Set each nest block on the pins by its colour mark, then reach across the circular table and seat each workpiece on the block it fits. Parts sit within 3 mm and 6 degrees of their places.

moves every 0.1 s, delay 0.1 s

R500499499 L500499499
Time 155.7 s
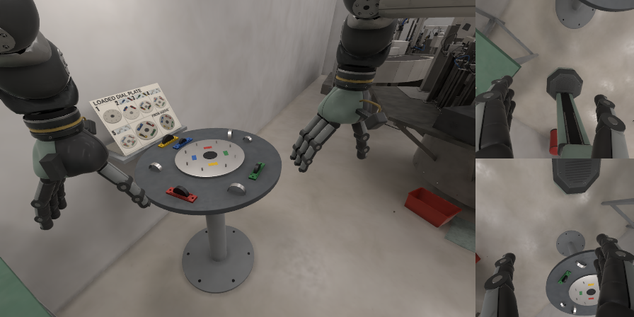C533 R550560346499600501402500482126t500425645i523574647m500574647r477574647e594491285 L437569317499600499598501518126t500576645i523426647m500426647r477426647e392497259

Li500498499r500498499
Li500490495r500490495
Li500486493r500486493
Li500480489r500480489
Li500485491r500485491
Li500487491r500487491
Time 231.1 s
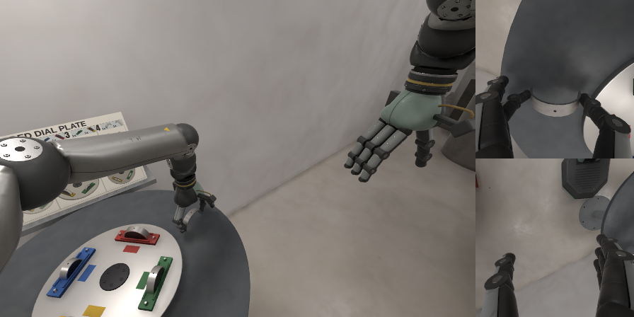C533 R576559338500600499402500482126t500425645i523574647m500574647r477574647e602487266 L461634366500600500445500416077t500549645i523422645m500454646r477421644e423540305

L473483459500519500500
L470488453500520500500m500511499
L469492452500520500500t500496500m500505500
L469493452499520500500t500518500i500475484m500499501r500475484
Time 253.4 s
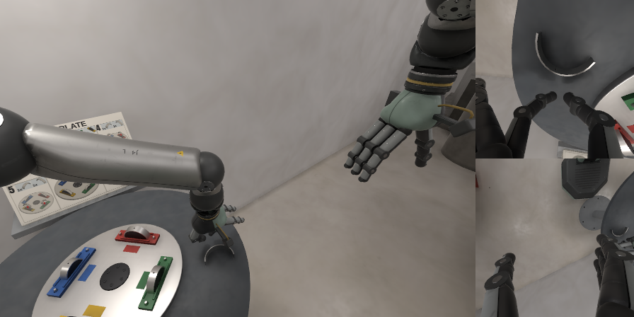C533 R576559338500600499402500482126t500425645i523574647m500574647r477574647e602487266 L478634352493596527418510443008t500522645i523398629m500496647r477398629e425530303

Lt500495500
Lt500495500
L499499499t500495500m500492500
L499497499497501500500t500499500m500488500
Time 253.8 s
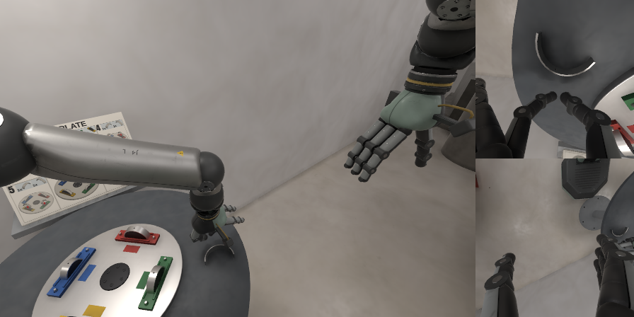C533 R576559338500600499402500482126t500425645i523574647m500574647r477574647e602487266 L478634352493596527418509443005t500516645i523398629m500493647r477398629e425530303

L499495499494502499500t500504500m500486500
L501493498491504498500t500509500m500486500
L501493497489505497500t500511500m500487500
L502494495488505497500t500512500m500488500
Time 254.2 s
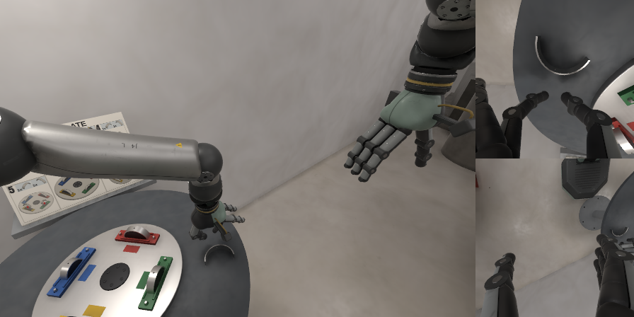C533 R576559338500600499402500482126t500425645i523574647m500574647r477574647e602487266 L479632351496599515415505447026t500523645i523398629m500479647r477398629e425530303

L503495494487505497500t500512500m500488500
L504496493487505497500t500513500m500488500
L504497493487505497500t500513500m500488500
L504499492487506496500t500513500m500488500
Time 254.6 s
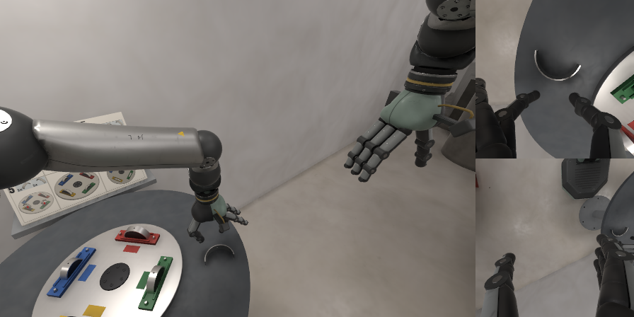C533 R576559338500600499402500482126t500425645i523574647m500574647r477574647e602487266 L481631348501600496412499453054t500536645i523398629m500465647r477398629e428532304

L504499492487506496500t500513500m500488500
L503499493487505496500t500513500m500488500
L503500493487505495500t500513500m500488500
L504501492487505495500
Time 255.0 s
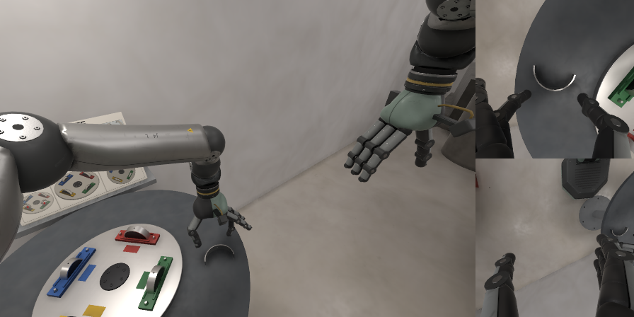C533 R576559338500600500402500482126t500425645i523574647m500574647r477574647e602487266 L483631345507596473407496462086t500552646i523398629m500449647r477398629e435535305

L504502492487505495500
L504503493487505494500
L503504493487505494500
L502505494489505495500e534512500
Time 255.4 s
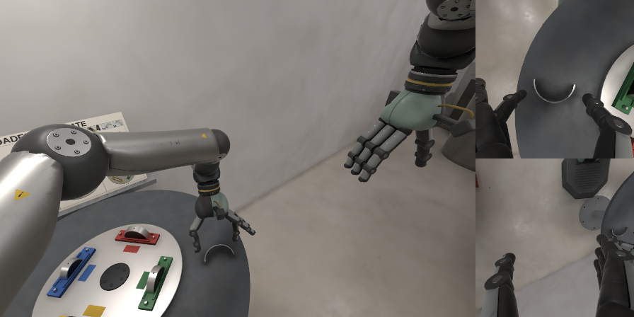C533 R576559338500600500402500482126t500425645i523574647m500574647r477574647e602487266 L485632342512589456405497469092t500555645i523398629m500446647r477398629e446540306

L502506496490504495500e529511499
L501505497492503496500e520508499
L499503497494502497500e510506500
L498501498497501498500
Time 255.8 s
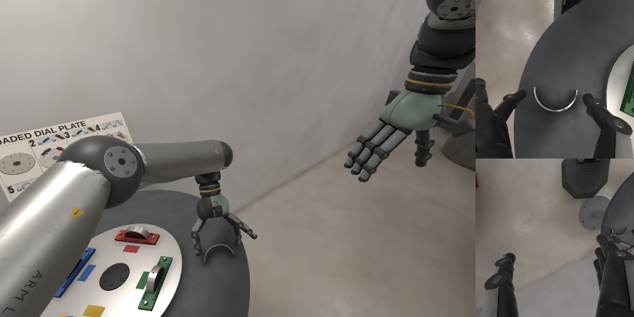C533 R576560338500600500402500482126t500425645i523574647m500574647r477574647e602487266 L486634341515582445404500474092t500556645i523398629m500446647r477398629e454543306

hold
hold
hold
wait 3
L500508496
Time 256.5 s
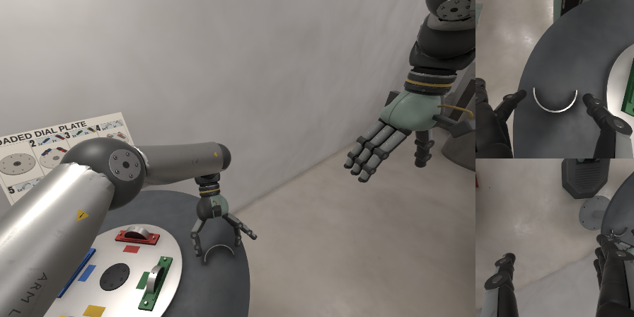C533 R576560338500600499402500482126t500425645i523574647m500574647r477574647e602487266 L486634341515581444403500474092t500556645i523398629m500446647r477398629e454543306

L500516493500499500500
L500516493
L500512496
L500507497
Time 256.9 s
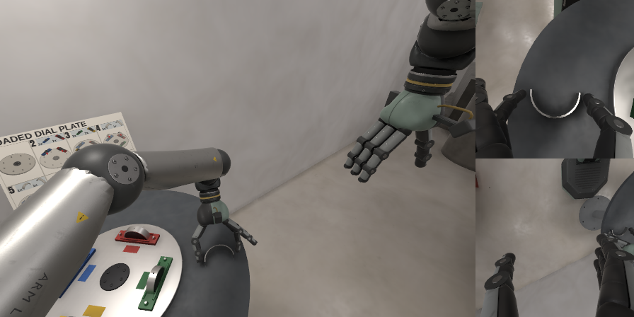C533 R576560338500600499402500482126t500425645i523574647m500574647r477574647e602487266 L486640339515581444404500473092t500556645i523398629m500446647r477398629e453547307

hold
L499499498
Lt500497500m500501500
Lt500494500m500504500
hold
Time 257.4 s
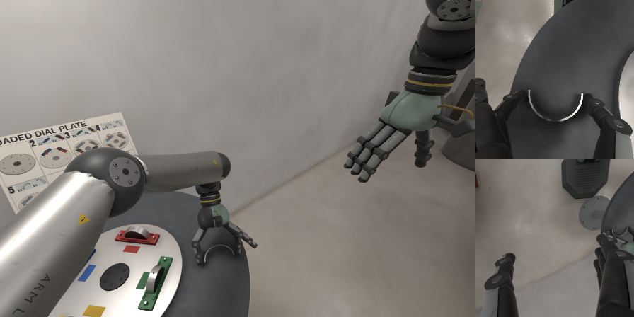C533 R576560338500600499402500482126t500425645i523574647m500574647r477574647e602487266 L486642339515581444404500473089t500554645i523398629m500447647r477398629e453547307

Lm500504500
Lm500504500
Lm500504500
Lt500498500m500499500
Lt500499500m500503500
Lt500496500i500504503m500509500r500504503
Lt500493500i500506505m500514500r500506505
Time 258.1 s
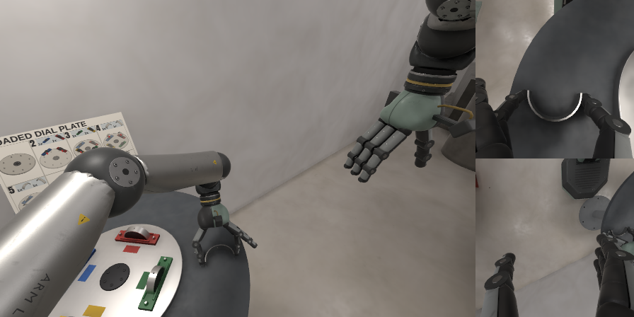C533 R576560338500600499402500482126t500425645i523574647m500574647r477574647e602487266 L486642339515581444404500473082t500551645i523398630m500451647r477399630e453547307

Li500506505r500506505
Lt500491500i500506505m500513499r500506505
Lt500490500i500506505r500506505
Li500507505r500507505
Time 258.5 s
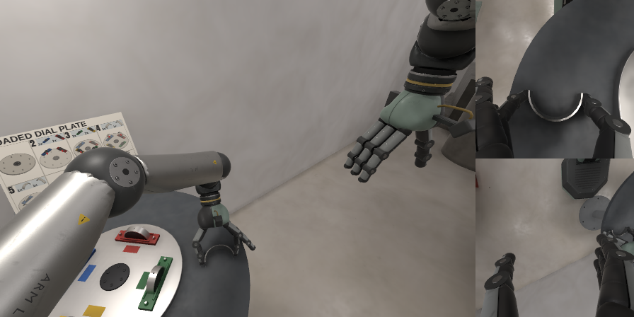C533 R576560338500600499402500482126t500425645i523574647m500574647r477574647e602487266 L486642339515581444404500473079t500551645i523406636m500453647r477406636e453547307

L499498498i500507504r500507504
L499497498i500507504r500505504
L499496498503500500500i500507504r500506504
L499495498507501500500i500507504r500506503
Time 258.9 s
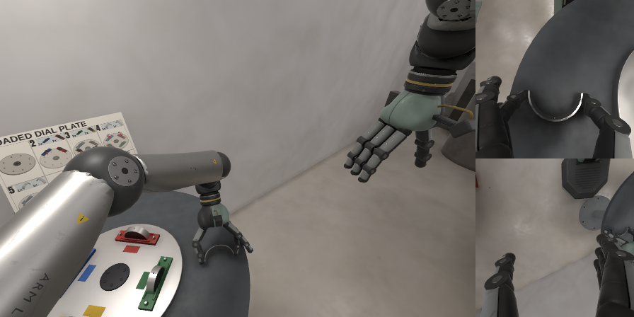C533 R576560338500600499402500482126t500425645i523574647m500574647r477574647e602487266 L486641339515582445404500473079t500550645i523414641m500453647r477413641e452546307

L499494497512501501500i500507504r500502501
L499495495517502501500r500501500
L499495495522503501500i500503501r500503501
L499495496524502501500
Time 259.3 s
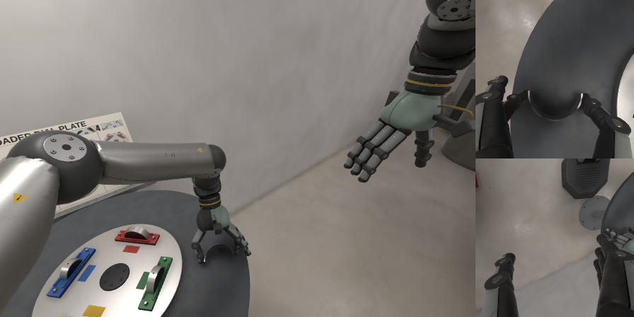C533 R576560338500600499402500482126t500425645i523574647m500574647r477574647e602487266 L486639338512593467403505477079t500550645i523421645m500453647r477417643e434539306

L501496496526502501500
L501498496527503502500i500501500r500503501e474485491
L501498495527504503500e484485492
L500498495527503503500e491488494
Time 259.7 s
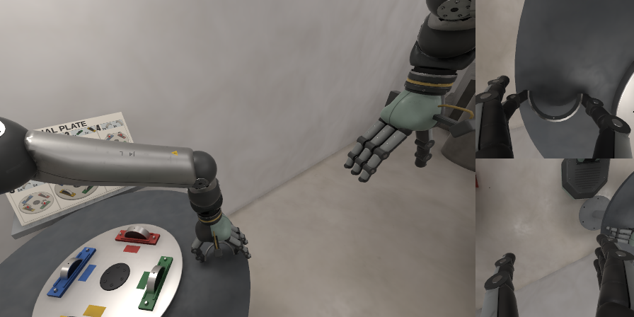C533 R576559338500600499402500482126t500425645i523574647m500574647r477574647e602487266 L487639338509600505402509485079t500550645i523422645m500453647r477422645e422532302

L500500495527503503500e498490496
L499501495527503504500e506492499
L499501495526503504500e516496502
L500502495526503504500
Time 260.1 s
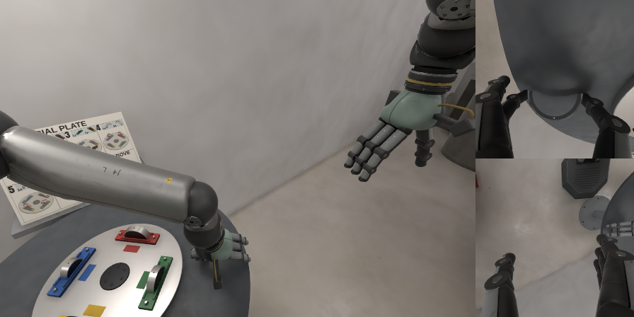C533 R576559338500600499402500482126t500425645i523574647m500574647r477574647e602487267 L486639337505590543401509493079t500550645i523423645m500453647r477422645e424528302

L500502496524502504500
L500501496522502505500
L499501497518502504500
L500501497515501503500
